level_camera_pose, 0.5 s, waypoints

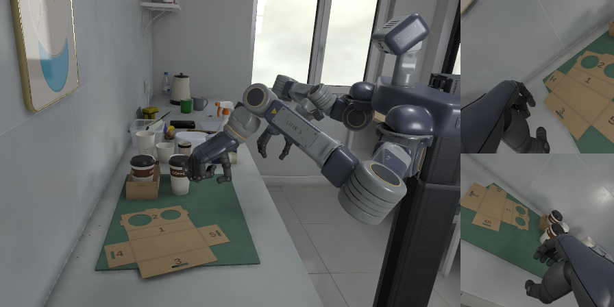R 165 381 1089, -10 99 0, -99 -10 -3, 42, tips 16 22 123, 21 78 125, 4 79 125, -12 79 122, -27 81 109. L -34 356 779, 2 100 0, 99 -2 14, 24, tips 16 -19 109, 17 -72 107, 6 -44 74, -10 -40 66, -21 -39 60. Base. Camera 584, 2 33 94, 100 -6 0
R541595522490599500401490497042t500500500i500500500m500500500r500500500l500500500 L491589445502600500599498514024t500500500i500500500m500500500r500500500l500500500 B500500500

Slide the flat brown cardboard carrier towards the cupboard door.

R559625527484599498402484489047t499494501i500500501m500498500r500499500 L470614470501600501596499529017t501493496i501506499m501500498r500500499l500499498
